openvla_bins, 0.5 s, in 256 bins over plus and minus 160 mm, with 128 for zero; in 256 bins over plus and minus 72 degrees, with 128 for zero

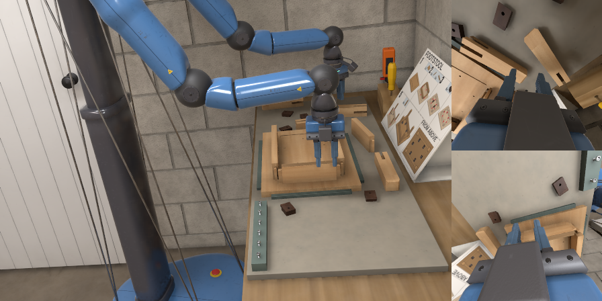R 265 26 1238, 13 89 44, -98 3 22, 30. L 396 -191 1712, 13 89 44, 89 -31 34, 44. Base. Camera 753, -13 -89 -44

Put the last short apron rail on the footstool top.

128 128 128 128 128 128 82 128 128 128 128 128 128 118 127 142 102
